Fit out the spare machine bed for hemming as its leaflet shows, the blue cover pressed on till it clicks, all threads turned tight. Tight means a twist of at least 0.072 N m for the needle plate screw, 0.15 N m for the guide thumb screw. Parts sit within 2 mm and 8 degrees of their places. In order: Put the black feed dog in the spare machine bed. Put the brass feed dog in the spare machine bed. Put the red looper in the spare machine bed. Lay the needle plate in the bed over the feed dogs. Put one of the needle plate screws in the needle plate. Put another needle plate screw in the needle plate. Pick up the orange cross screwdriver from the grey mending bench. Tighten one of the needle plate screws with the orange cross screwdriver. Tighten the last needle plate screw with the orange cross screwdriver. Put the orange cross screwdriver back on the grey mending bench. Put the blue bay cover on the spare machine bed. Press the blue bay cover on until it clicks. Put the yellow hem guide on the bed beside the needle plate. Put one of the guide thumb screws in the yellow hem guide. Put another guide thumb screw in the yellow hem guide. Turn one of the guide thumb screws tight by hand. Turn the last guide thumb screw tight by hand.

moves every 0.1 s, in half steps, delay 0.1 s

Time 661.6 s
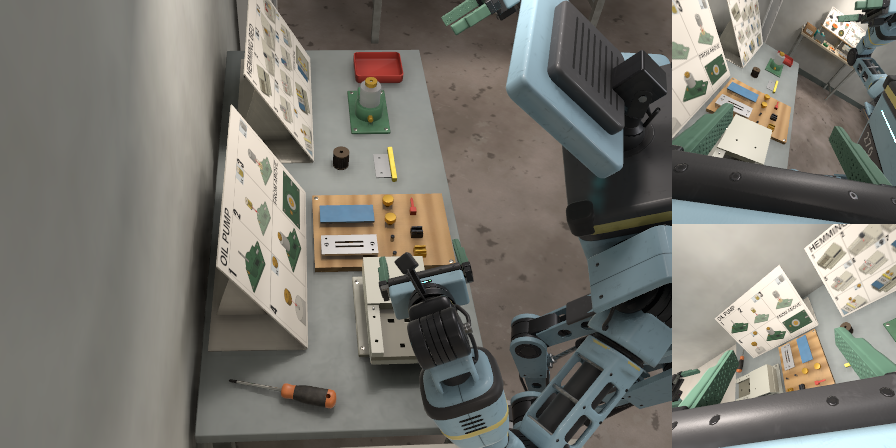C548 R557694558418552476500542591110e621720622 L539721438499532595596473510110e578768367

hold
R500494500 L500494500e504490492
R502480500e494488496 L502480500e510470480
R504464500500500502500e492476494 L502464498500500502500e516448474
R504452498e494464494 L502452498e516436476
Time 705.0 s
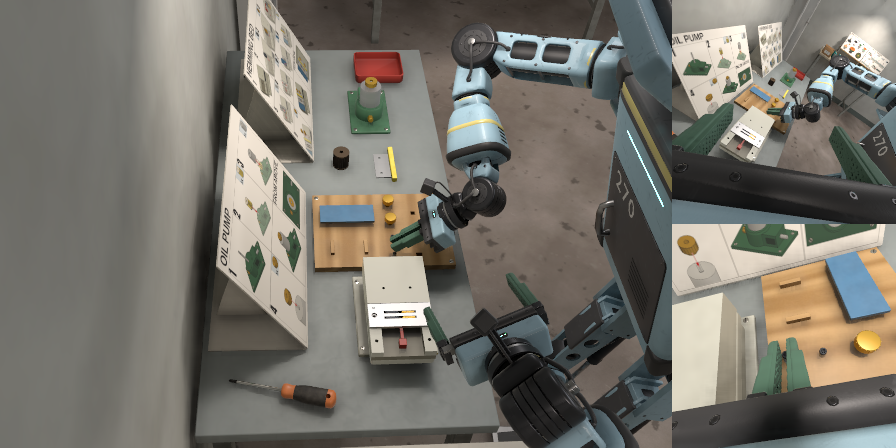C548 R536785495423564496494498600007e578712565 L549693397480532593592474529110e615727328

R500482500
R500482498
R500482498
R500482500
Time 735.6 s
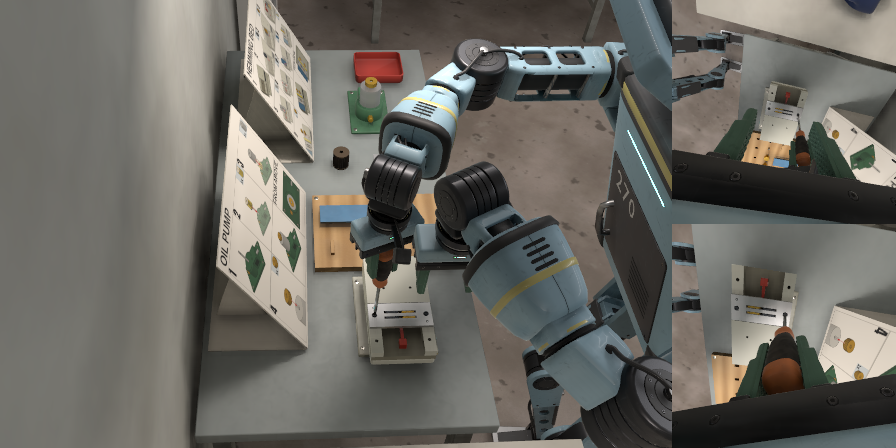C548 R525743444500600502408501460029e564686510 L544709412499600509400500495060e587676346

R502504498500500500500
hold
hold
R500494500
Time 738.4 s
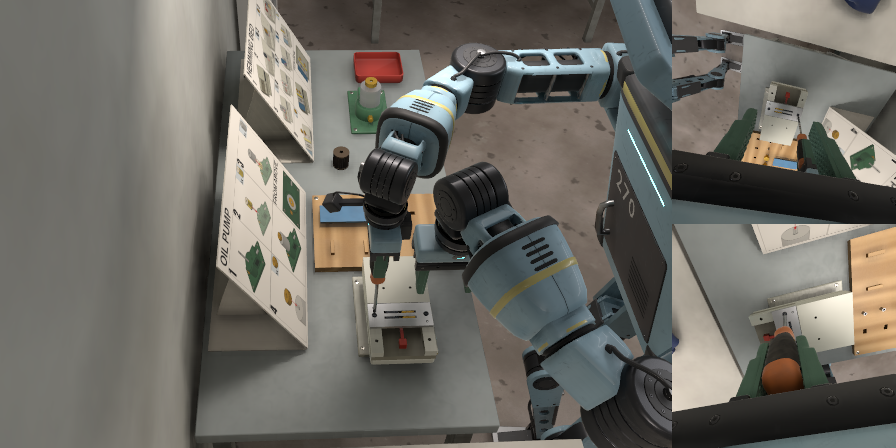C548 R523740445500600501484499599029e564688510 L544709413499600509400500495060e587676346

R502500500500476500500
hold
R500500500
R500502500500500500500
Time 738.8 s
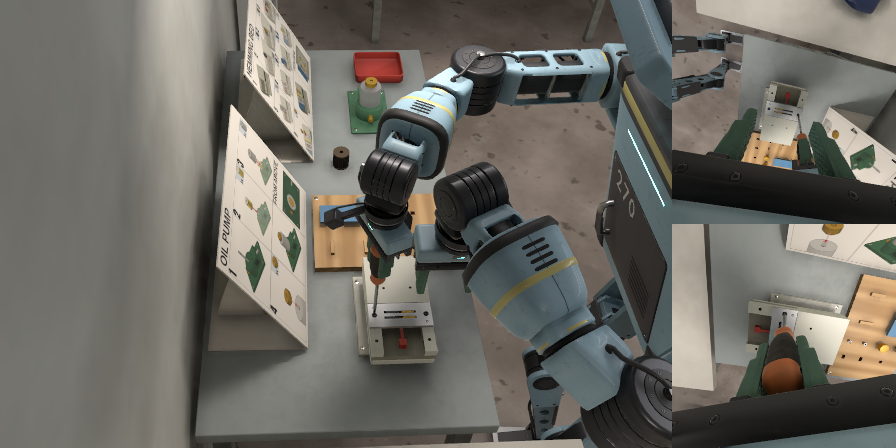C548 R523741444500600501456499590029e564689510 L544709413499600509400500495060e587676346

R502510500
R500518500500508500500
R498514502500548500500e498502500
R498506502500590500500e498496502
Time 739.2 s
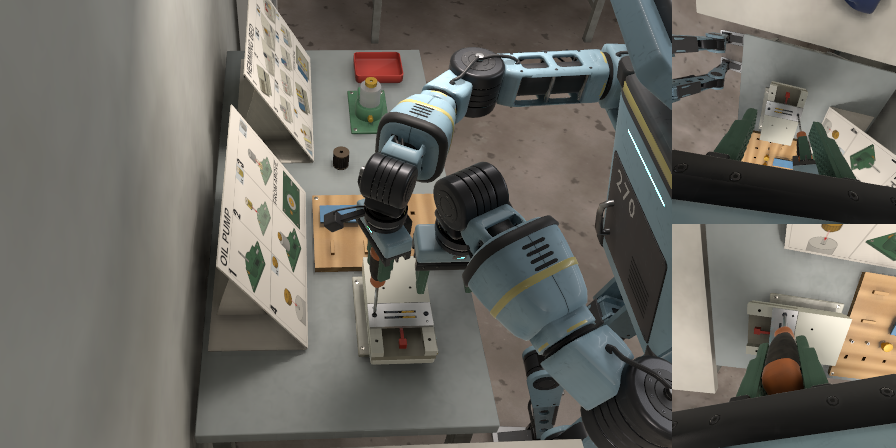C548 R523743444500600501463499593029e564690510 L544709413499600509400500495060e587676346

R498506504500610500500
R498506504500616500500
R500506504500616500500e500500506
R500506504500616500500
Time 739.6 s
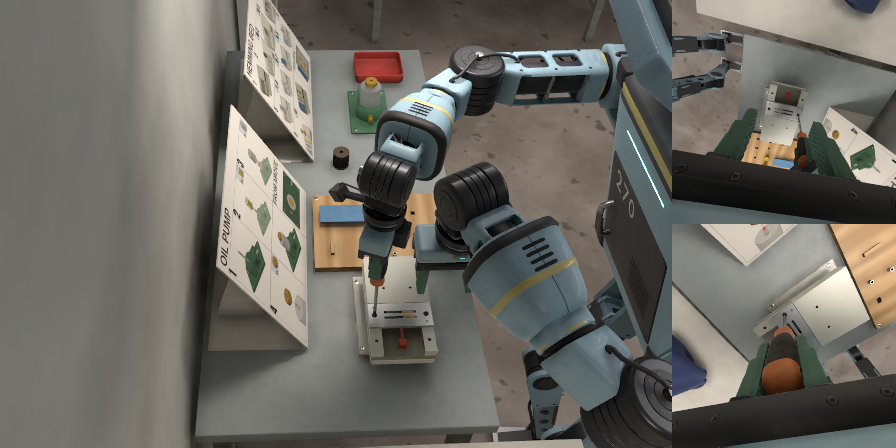C548 R523743445500600501542499591029e563689510 L544709413499600509400500495060e587676346

R502506504500616500500
R502506504500618500500e500498508
R504506504500616500500
R504506502500614500500
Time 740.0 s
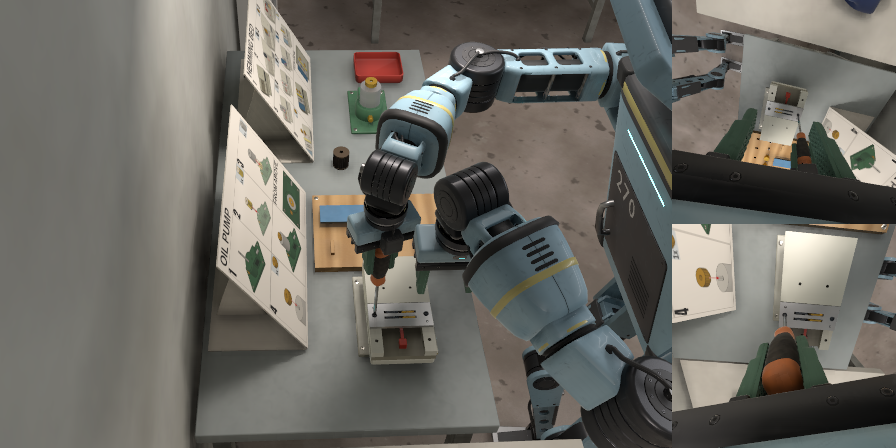C548 R523743446500600501596500526029e563689512 L544709412499600509400500495060e587676346

R504506498502616500500
R506506500500616500500e500496502
R504506500500618500500
R504506498500616500500
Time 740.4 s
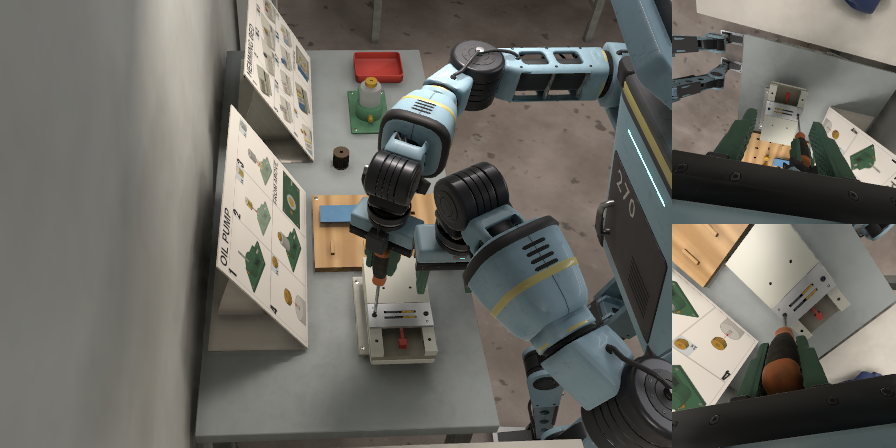C548 R524743446499600501582501443029e564688512 L544709412499600509400500495060e587676346

R504506498500614500500e498500498
R504506496500616500500
R504506496500616500500
R502506494500614500500e502498496
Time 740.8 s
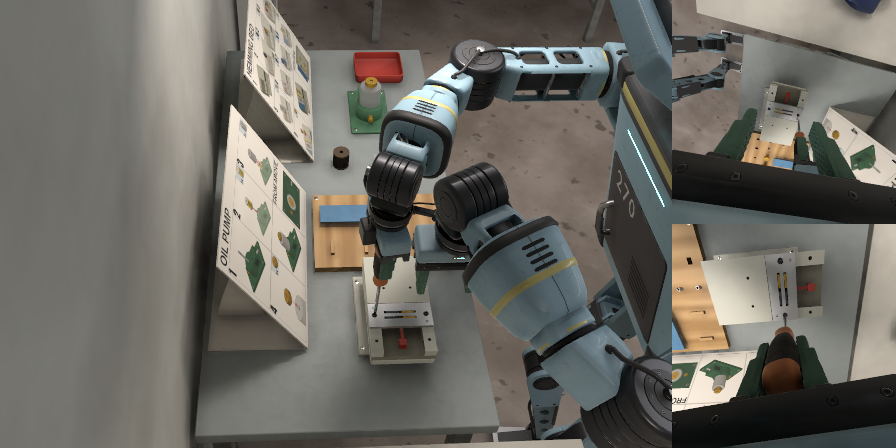C548 R525743445499600502509502400029e563688512 L544709413499600509400500495060e587676346

R500506498498614498500
R498506498498616498500
R500506494500616500500e502498494
R500506496500610500500
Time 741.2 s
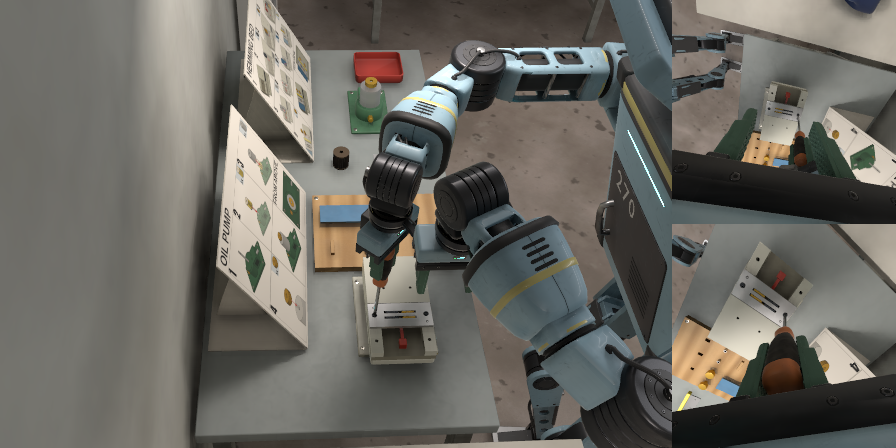C548 R525743445500600501430501428029e564688512 L544709413499600509400500495060e587676346

R500506496500566500500
R498506498500524498500
hold
hold
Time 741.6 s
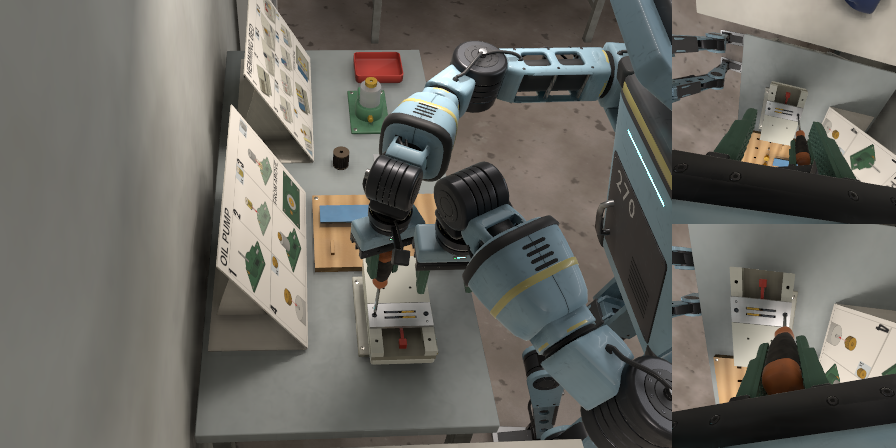C548 R525743444500600502408500462029e564687510 L544709412499600509400500495060e587676346

R502496500
R502488502498492500500
R500486502498452498500
R502492502500410498500e500494502
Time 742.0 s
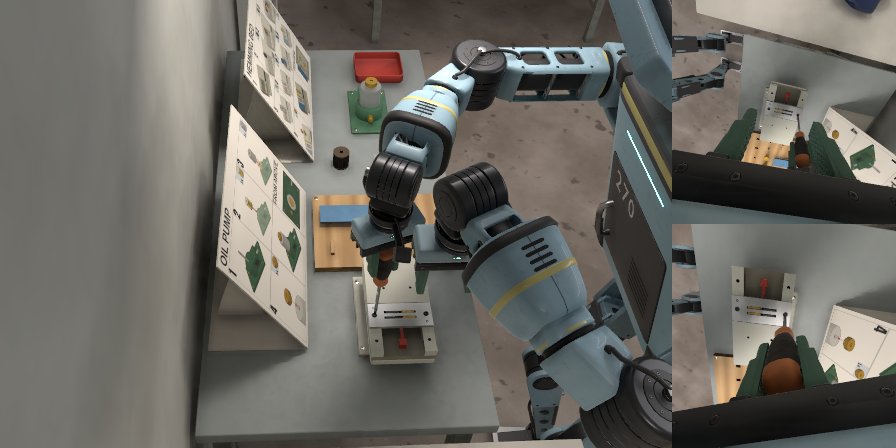C548 R525741444500600501410500455029e564687511 L544709412499600509400500495060e587676346

R504500504500390500500e500496504
R502500506500384500500
R500500506500386500500
R502504502502388500500e498504502
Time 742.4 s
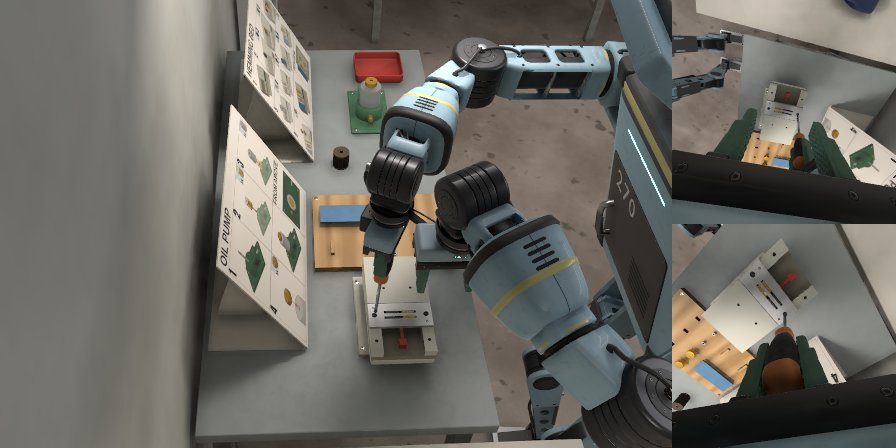C548 R525741445500600501472501404029e564686512 L544709412499600509400499495060e587676346

R500500502502386500500
R496498504500384498500
R494498504500386498500e500500502
R496502504500384500500
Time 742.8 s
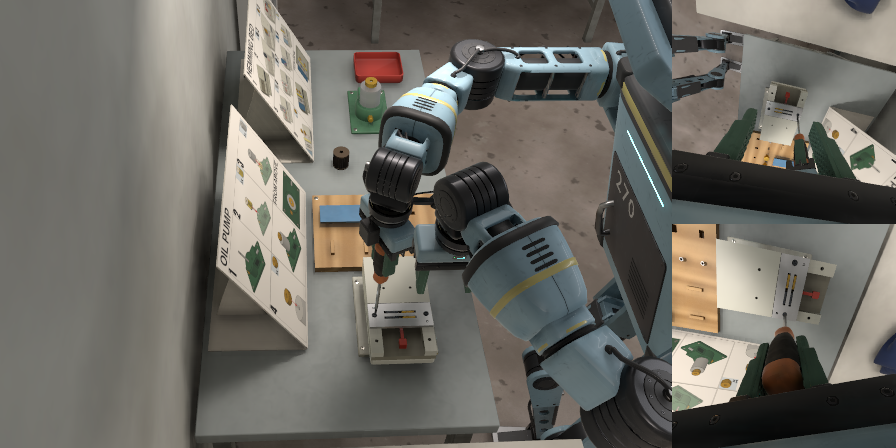C548 R525741446500600501555501416029e563688512 L544709412499600509400500495060e587676346

R496500500500384500500
R496498500500386500500e502498496
R496500500500388500500
R496500498500386500500
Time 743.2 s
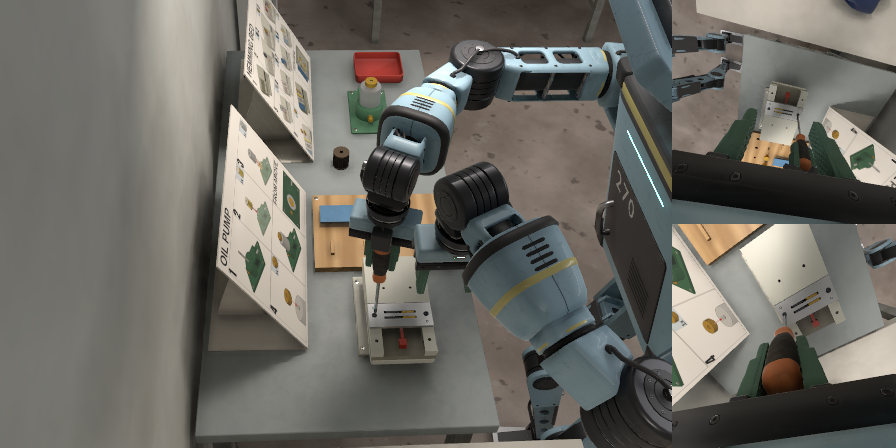C548 R524741446500600501599500488029e563688512 L544709412499600509400500495060e587676346

R498504498500384500500e498504494
R496500496500384500500
R496498496500386500500
R498500496500388500500e500498494
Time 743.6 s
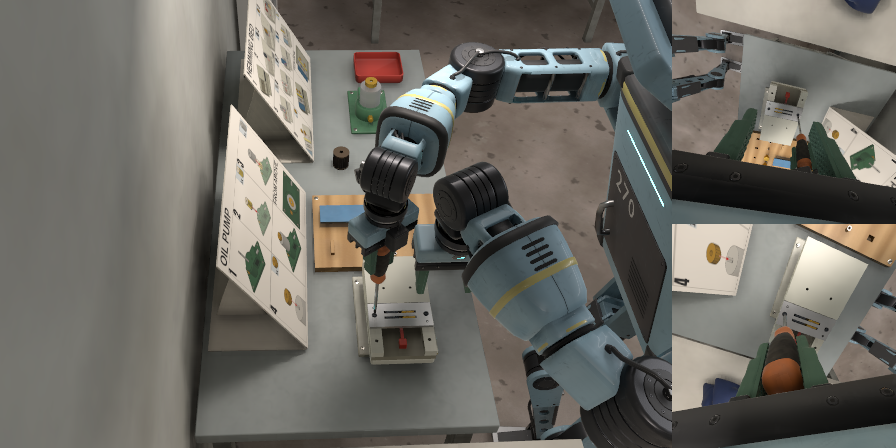C548 R523741445500600501573499569029e564688511 L544709413499600509400500495060e587676346

R498500498500386500500
R500500496500386500500
R502500494500384500500e500500496
R502500496500394500500
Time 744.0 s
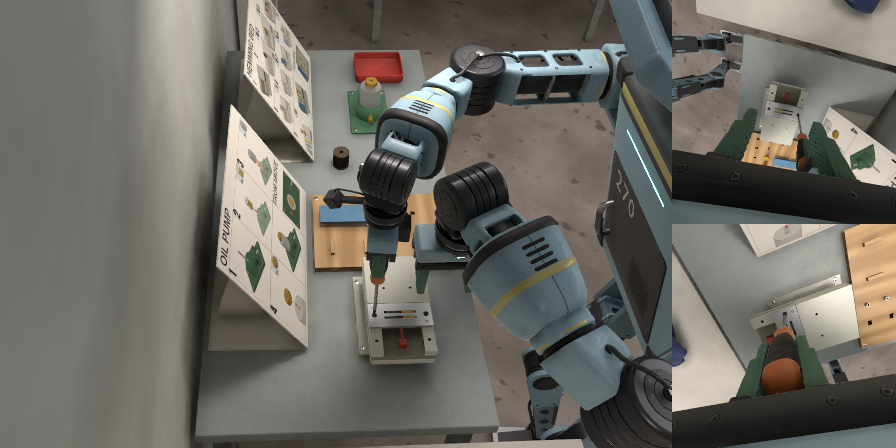C548 R523741445500600501495499600029e564689510 L544709413499600509400500495060e587676346

R502498498500434500500
R502500500500476500500
hold
R500500500
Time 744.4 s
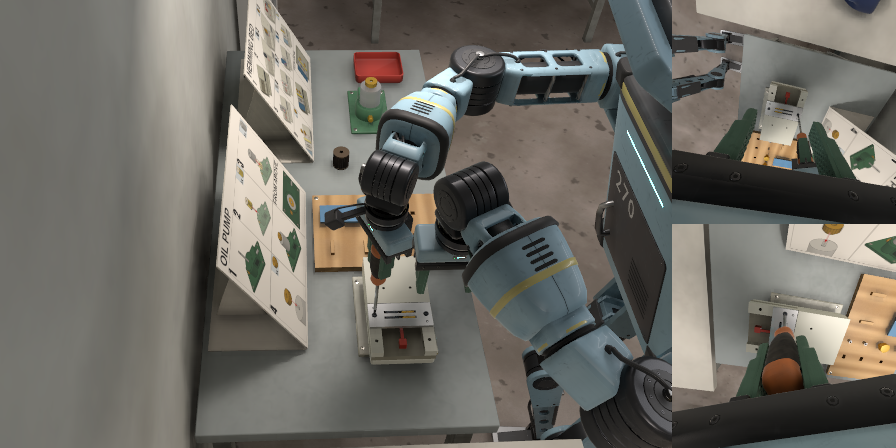C548 R523741444500600501456499590029e564689510 L544709412499600509400500495060e587676346

R500500500500500500500
R500508500
R498518500500508500500
R498514502500548500500
R496504502500590500500e502498502
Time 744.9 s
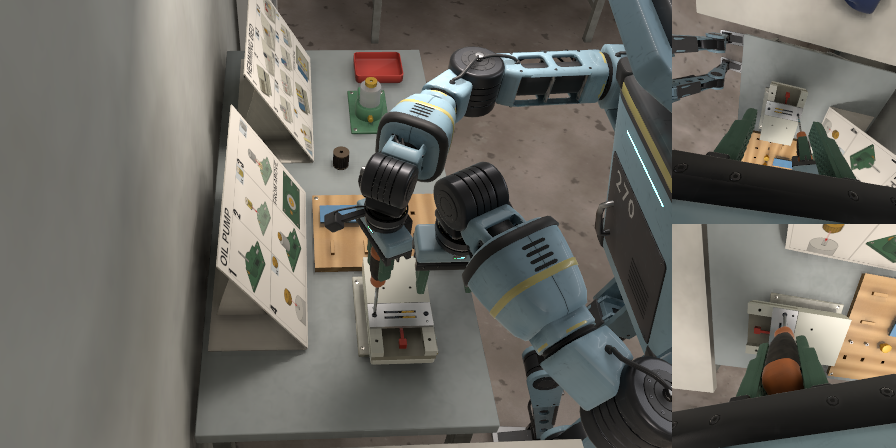C548 R523743444500600502458499591029e564690510 L544709412499600509400500495060e587676346

R496506504500610500500
R498506504500614500500
R502506504500616502500e498500508
R502506504500618502500
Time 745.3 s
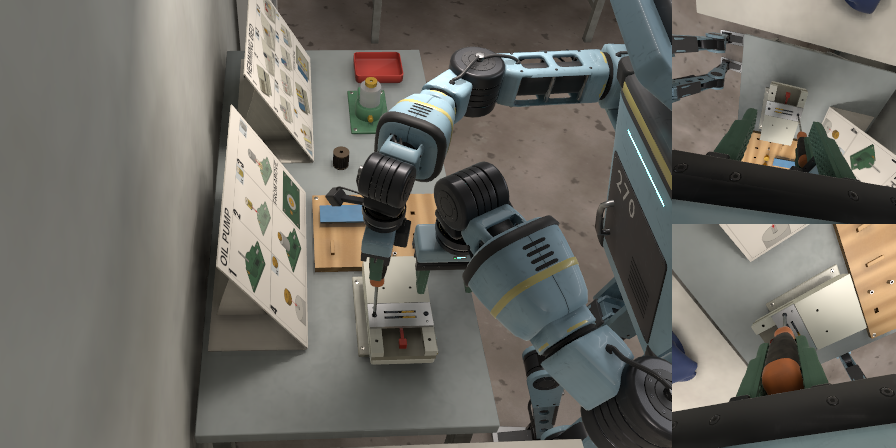C548 R523743445500600501531498595029e564690510 L544709412499600509400500495060e587676346

R500506504500616500500
R502506502500616500500e500500506
R502506502500616500500
R502506504498616500500
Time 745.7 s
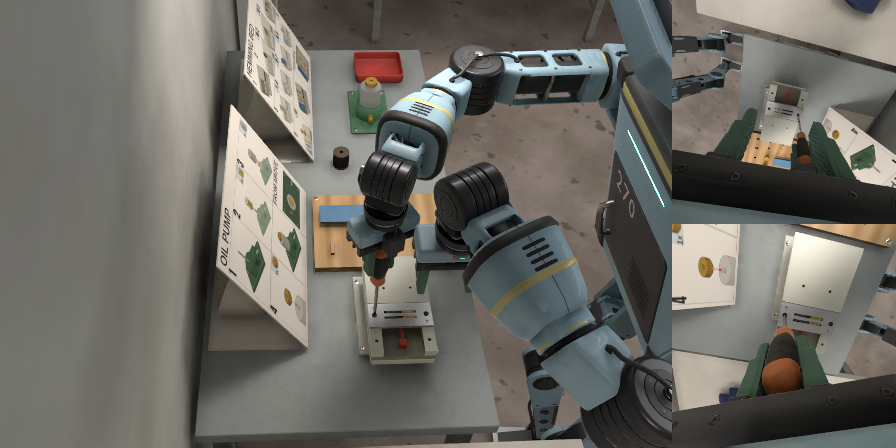C548 R523743446500600502593500537029e563689511 L544709413499600509400500495060e587676346

R502506504498616500500e500498508
R504506500500616500500
R504506496502616500500
R504506498500616500500
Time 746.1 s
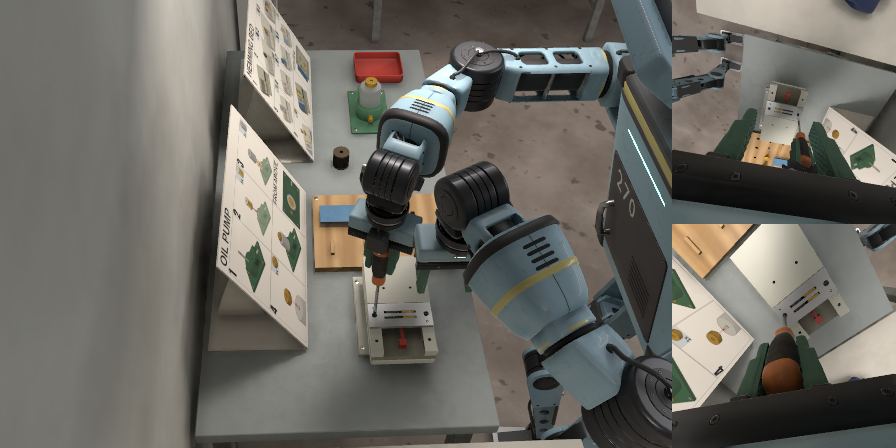C548 R524743446500600501588500453029e564689513 L544709413499600509400500495060e587676346

R502506498500616500500e498498502
R502506496500614500500
R504506496500614502500
R502506496500616502500e502498498
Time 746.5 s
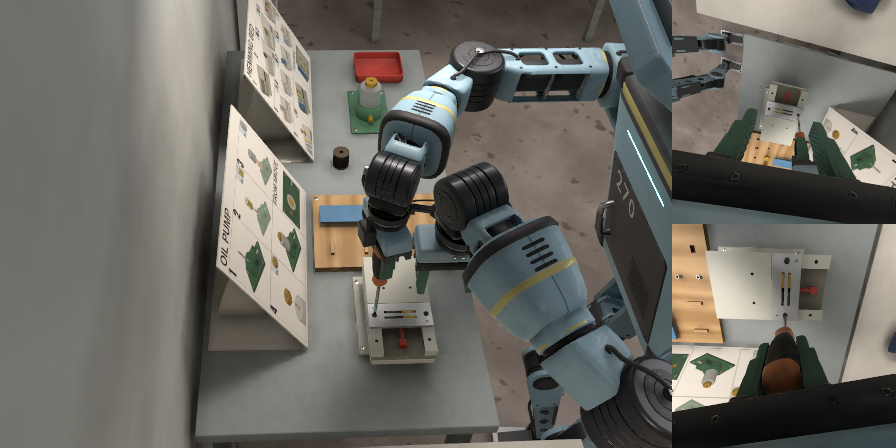C548 R525743445500600502521502402029e563688512 L544710413499600509400500495060e587676346

R500506498498616500500
R498506494500616500500
R498506494500616500500e500500492
R496506496500608500500
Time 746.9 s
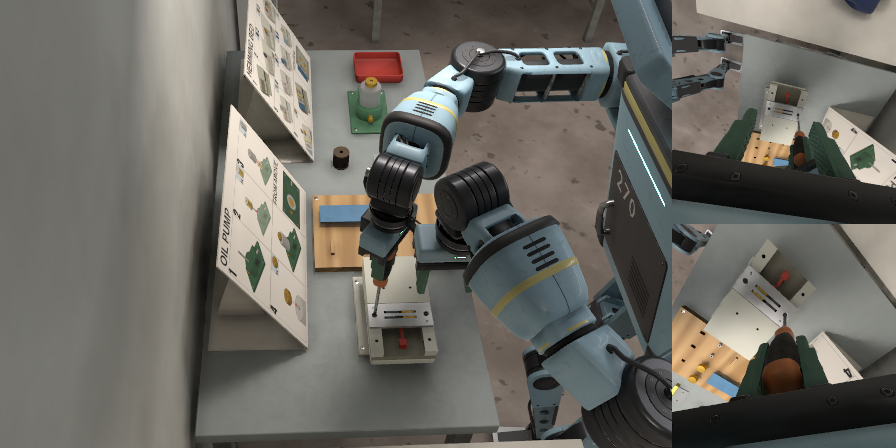C548 R525743445499600502439501421029e564688511 L544709413499600509400500495060e587676346

R498506500498566500500
R498506502498524500500
hold
hold
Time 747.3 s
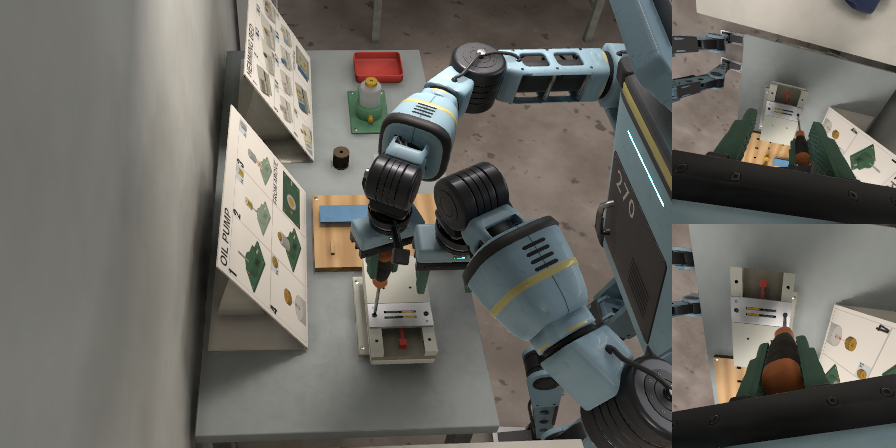C548 R525743444500600501408500462029e564688511 L544709413499600509400500495060e587676346

R500496500
R500488500500492500500
R502486502500452500500
R502492504500410500500e500492502
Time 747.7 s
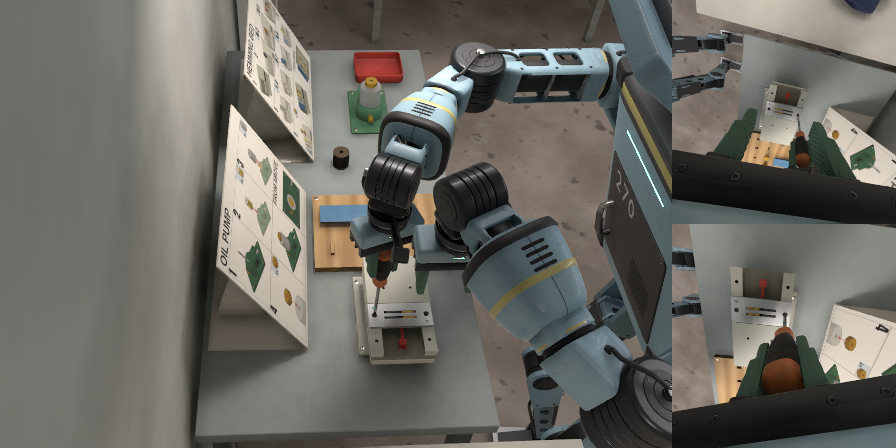C548 R525742444500600501408500460029e564688511 L544709412499600509400500495060e587676346

R504500502502390500500e500496502
R502500504500386500500
R498500504500384498500
R496498504500388498500e502498502
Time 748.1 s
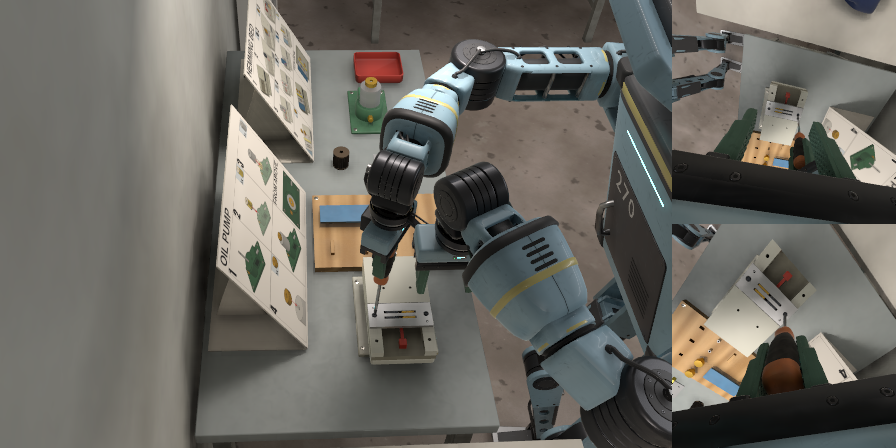C548 R525741445500600501462501407029e563688512 L544710412499600509400500495060e587676346

R500500504500386500500
R498500504500386500500
R500502502502386500500e500502500
R496500502500388500500
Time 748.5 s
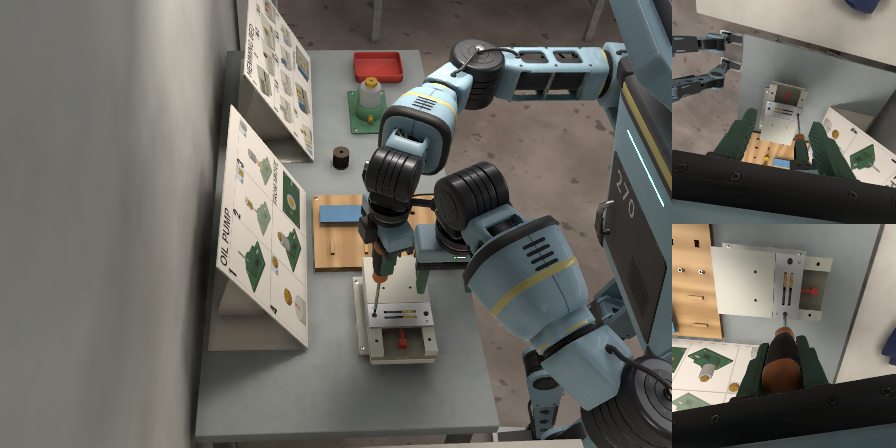C548 R525741446500600501546501411029e563688513 L544709412499600509400500495060e587676346

R496500500500386500500
R496502502500384500500e500500498
R496500500500384500500
R494498498500386500500
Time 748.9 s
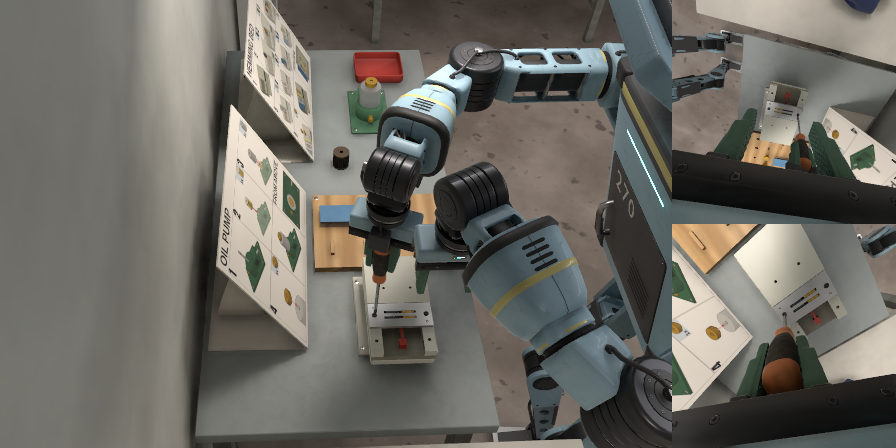C548 R524741446500600501598500478029e563688512 L544709412499600509400500495060e587676346

R496502498500386500500e500500494
R496500498500386500500
R496498496500386500500
R500500496500388500500
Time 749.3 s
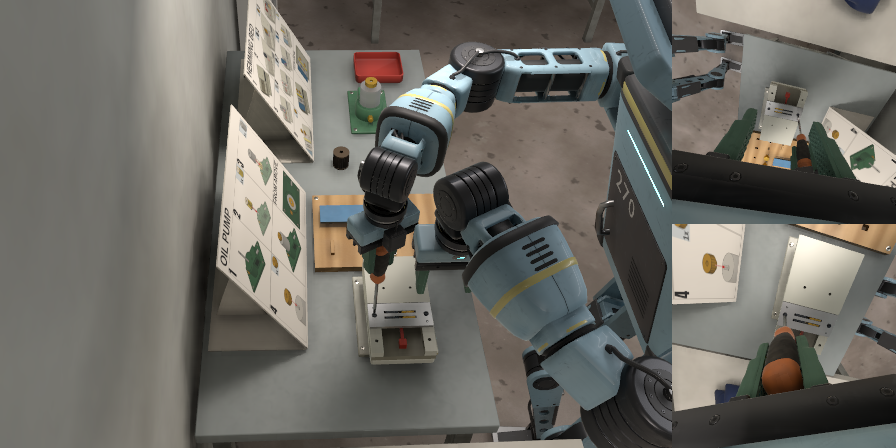C548 R523741446500600501580499560029e564688511 L544709412499600509400500495060e587676346

R500500496500388500500e500496496
R500500496500386500500
R500500496500384500500
R502500496500392500500
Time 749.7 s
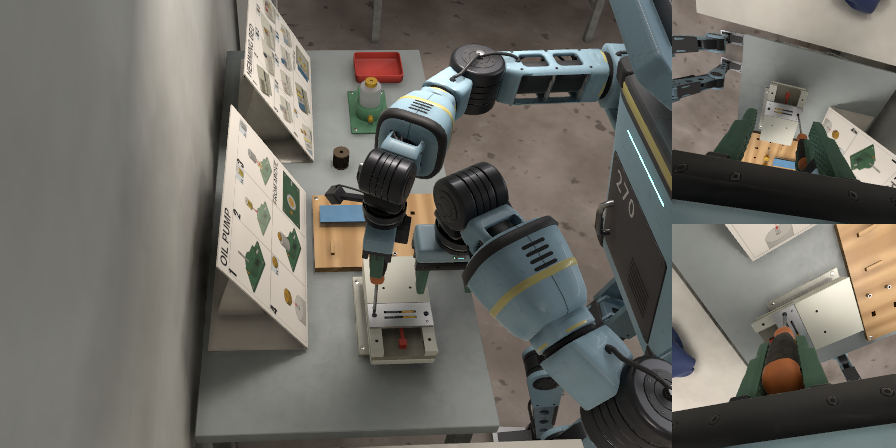C548 R523741445500600501507499600029e564689510 L544709412499600509400500495060e587676346

R502500498500434500500
R500500498500478500500
R500500500500496500500
hold
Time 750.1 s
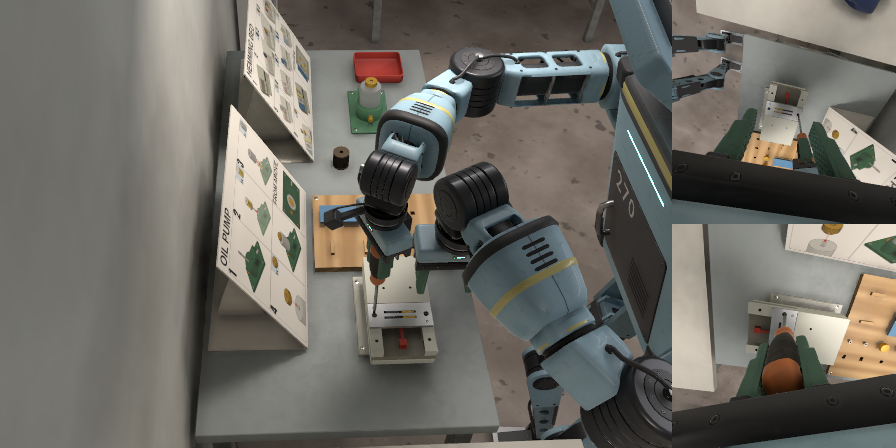C548 R523741444500600501457499590029e564690510 L544709412499600509400500495060e587676346

hold
R500510498e500498498
R500518498500508500500
R500512502500548500500
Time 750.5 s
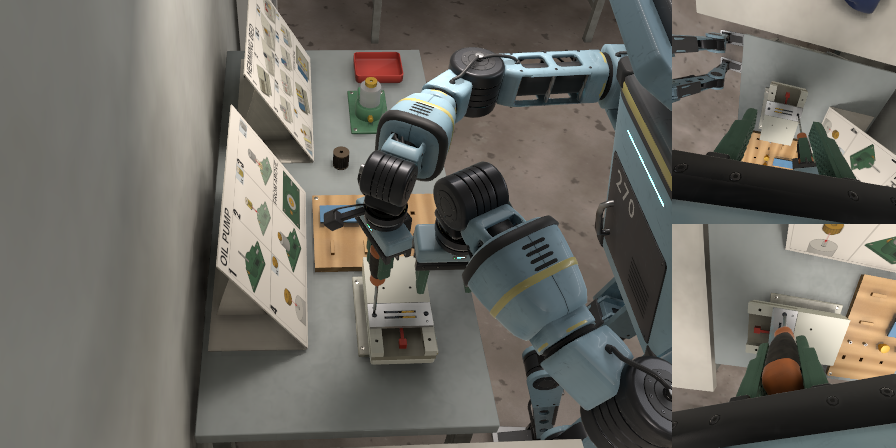C548 R523742444500600501456499590029e564690510 L544709413499600509400500495060e587676346

R498506502500590500500
R498506504500608500500e500500504
R498506504500614500500
R500506504500616500500
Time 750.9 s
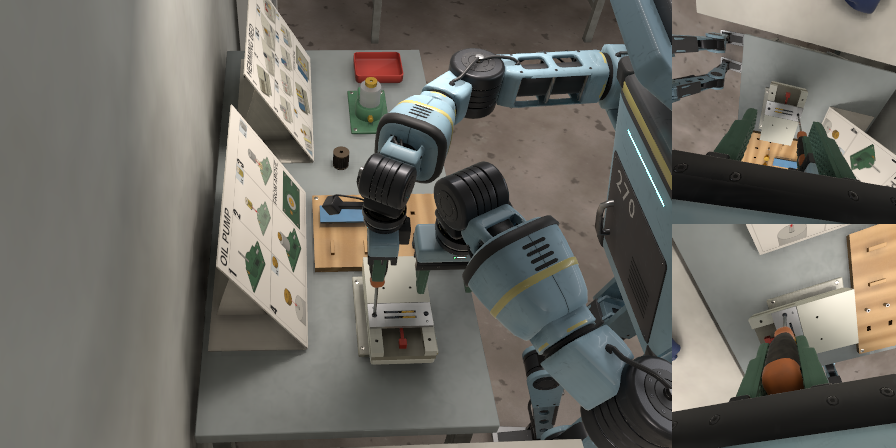C548 R523743445500600502511498599029e564690510 L544709413499600509400500495060e587676346

R504506504500616502500e498500510
R504506504500614502500
R502506506498616500500
R504506504498616500500e498502508
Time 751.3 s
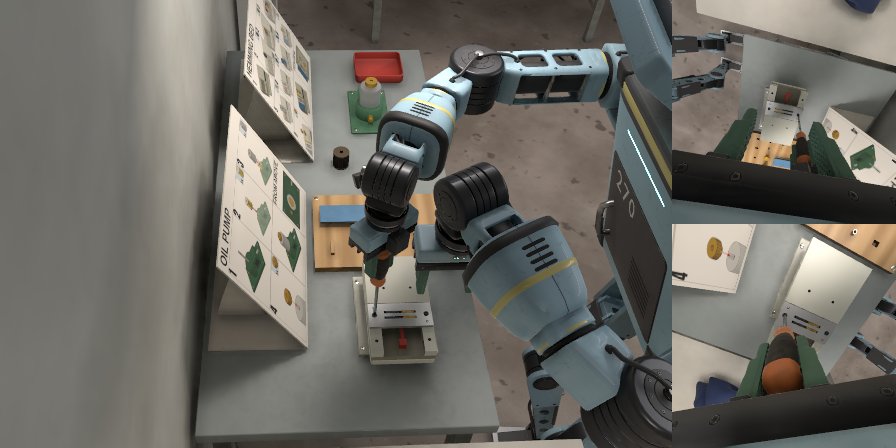C548 R523743446499600502583500556029e563690511 L544709413499600509400500495060e587676346

R504506500500616500500
R506506500500616500500
R504506498500616500500e500500502
R502506498500616498500
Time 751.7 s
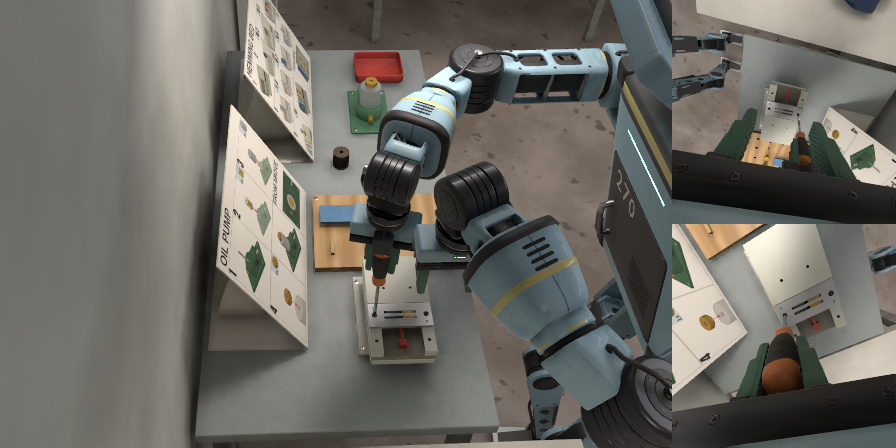C548 R524743446499600501596501473029e563690513 L544709412499600509400500495060e587676346

R504506498498614500500
R504506498498616500500e500498502
R504506498498614500500
R502506494500614500500
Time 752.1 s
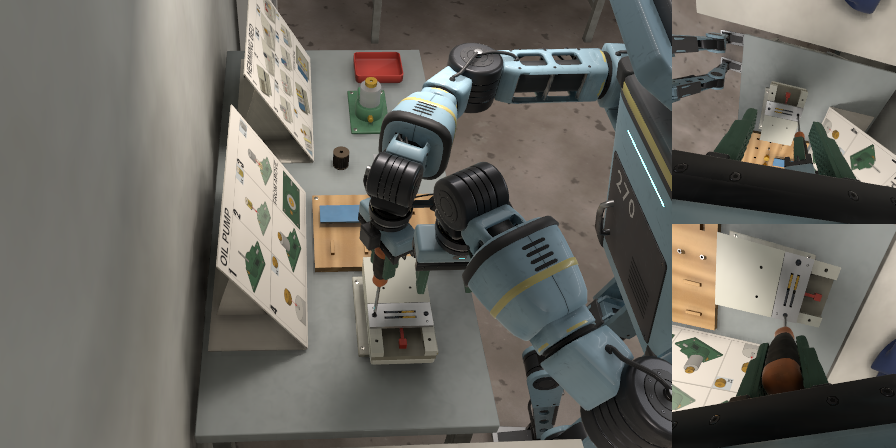C548 R525743446499600501540502409029e563689513 L544709413499600509400500495060e587676346

R502506494500614500500
R500506494500614500500e500500494
R500506496498614500500
R498506496498616500500
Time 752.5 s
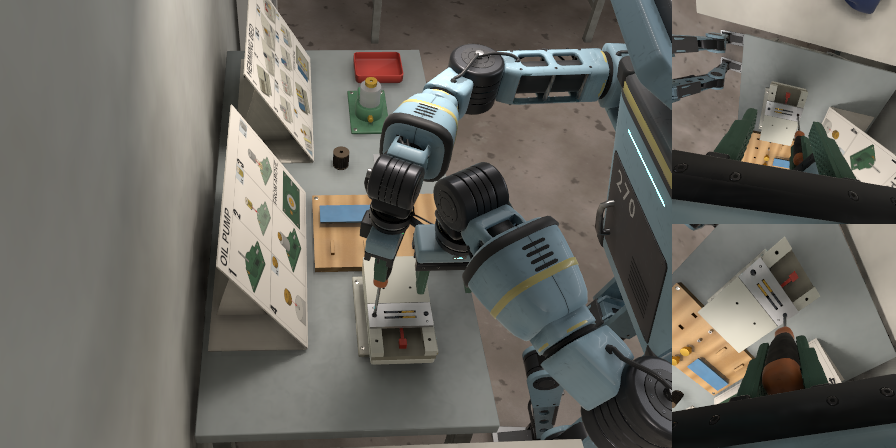C548 R525743445499600502457502410029e564689511 L544709412499600509400500495060e587676346

R498506496498606500500e500498496
R496506498498566498500
R496506500498524498500
R500506498500504500500
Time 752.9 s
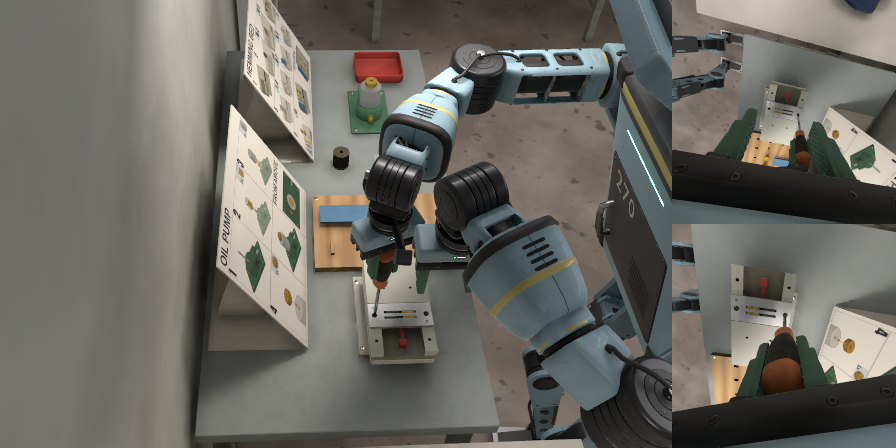C548 R525743444500600502408501460029e564688510 L544709413499600509400500495060e587676346

hold
hold
R500496500
R502488502498492500500
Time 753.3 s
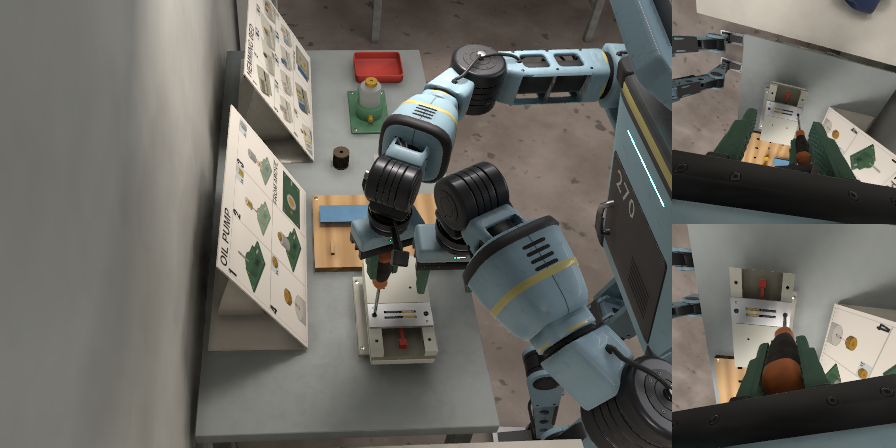C548 R525743444500600502407501462029e564688510 L544709412499600509400500495060e587676346

R502486502498452500500
R500494502500408498500
R502500502502390498500e502500502
R502500504500386500500
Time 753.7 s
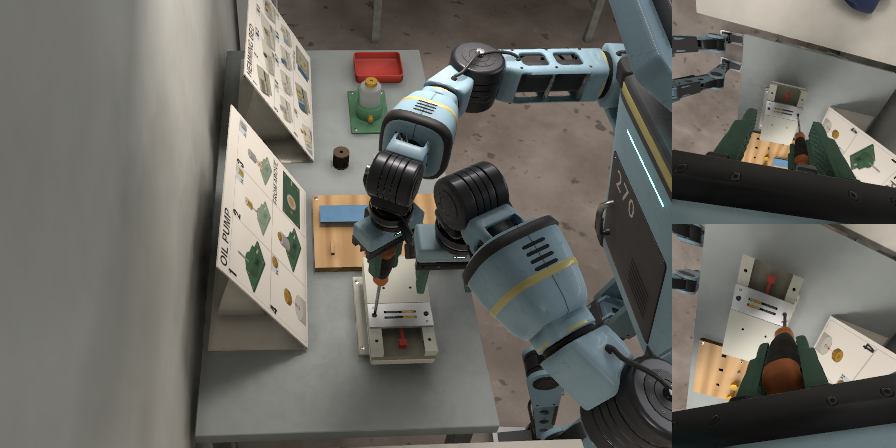C548 R525741444500600502427501432029e564688511 L544709413499600509400500495060e587676346

R500498506500386500500
R498502506500388498500e500500504
R500500504500386500500
R498500504500384500500
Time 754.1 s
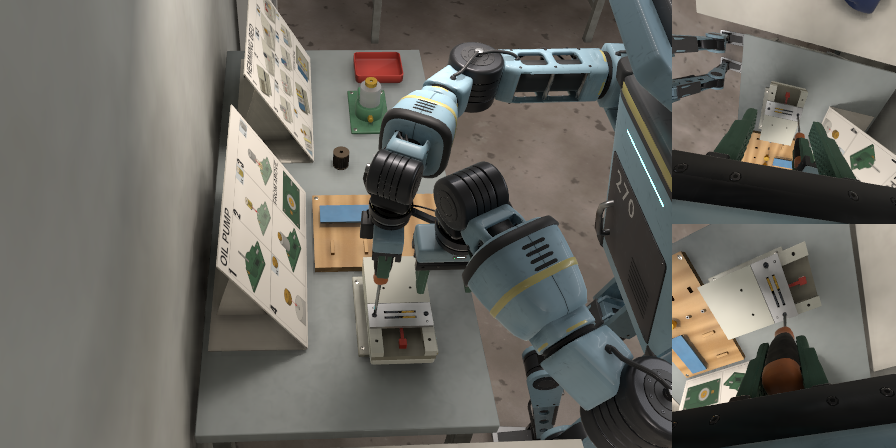C548 R525741445500600501504501400029e563688512 L544709413499600509400500495060e587676346

R498500504500386500500e500500500
R496500504500386500500
R496498502500384500500
R498502500502386500500e498502494
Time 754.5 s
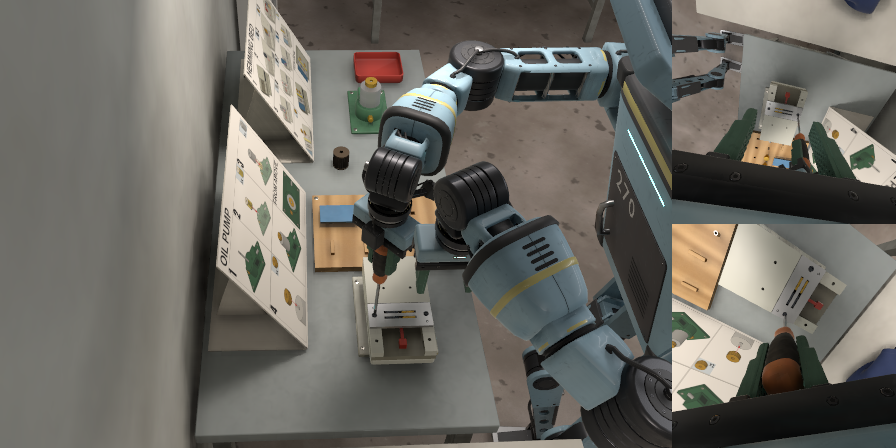C548 R524741446499600501579501439029e564688513 L544709412499600509400499495060e587676346

R496500496502386500500
R494500498500384500500
R496500498500384500500e500498496
R496500500500386500500
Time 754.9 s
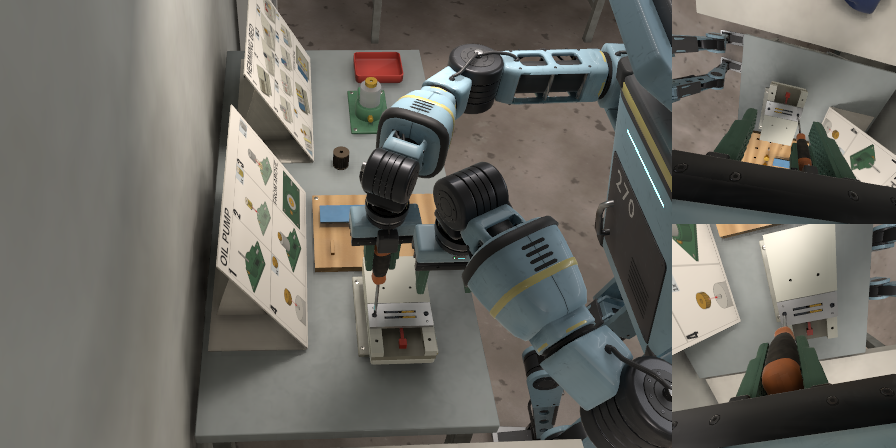C548 R524741446500600501598500521029e563689512 L544709412499600509400500495060e587676346

R498500498500386500500
R498500496500386500500e500498492
R498500496500386500500
R500498496500386500500
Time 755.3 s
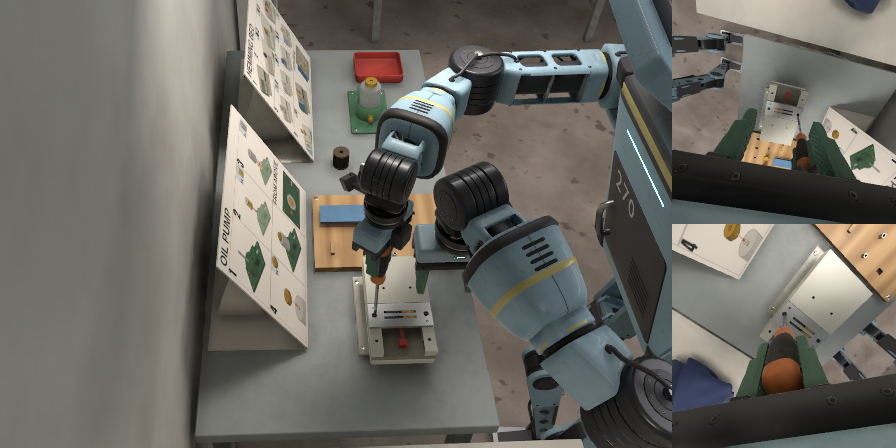C548 R523741445500600501548499588029e564689511 L544709413499600509400500495060e587676346

R502502496500386500500e500500494
R500500496500394500500
R500498496500434500500
R502502498
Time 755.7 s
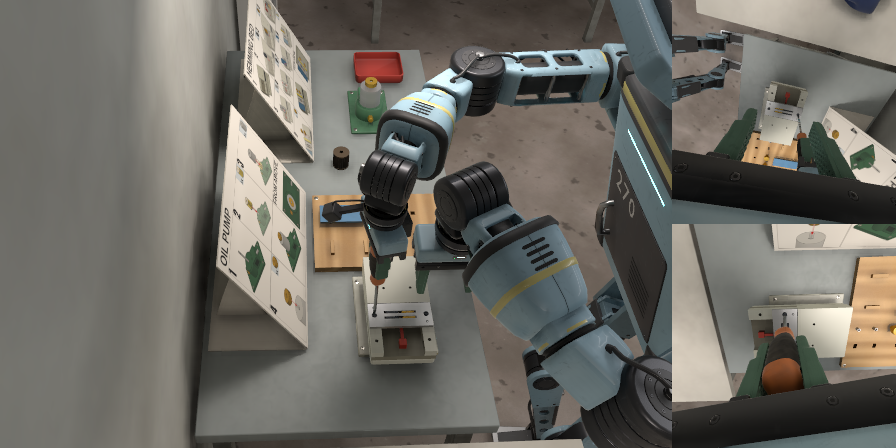C548 R523741444500600501465499594029e564689510 L544709412499600509400500495060e587676346

R500500500500496500500
hold
hold
R500510500
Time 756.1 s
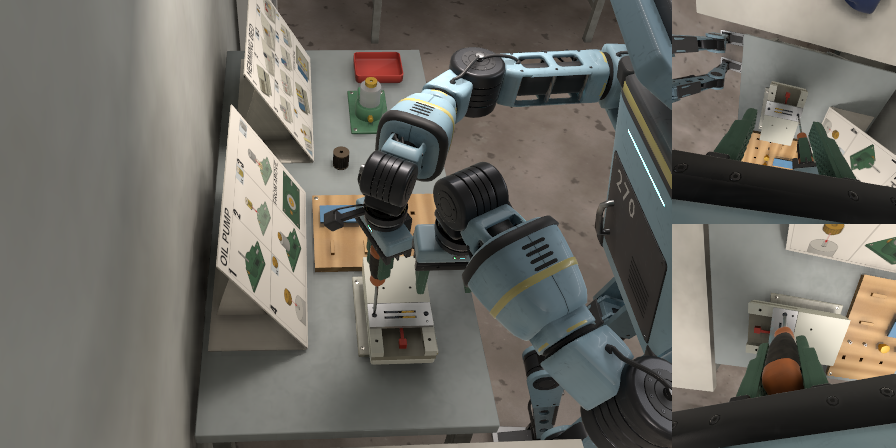C548 R523741444500600501456499590029e564689509 L544709412499600509400500495060e587676346

R500518500500508500500
R500514502500548500500
R498506504500590500500e498498504
R498506504500610500500
